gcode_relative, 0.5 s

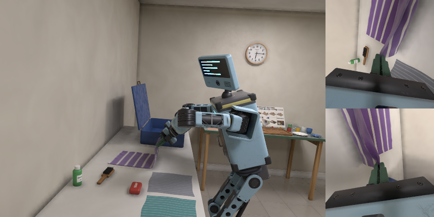R 518 -134 169, 72 -1 -70, 70 0 72, 4. L 519 100 171, 71 0 -70, -70 -1 -71, 3. Base. Camera 379 1594 662, 8 -98 -16, -99 -9 6

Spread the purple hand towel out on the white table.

T1 G91 G1 X-51.4 Y0.6 Z-47.5 A-0.1 B5.0 C0.1 S0.7
T2 G91 G1 X-50.9 Y-0.2 Z-47.7 A0.2 B4.5 C0.0 S5.2
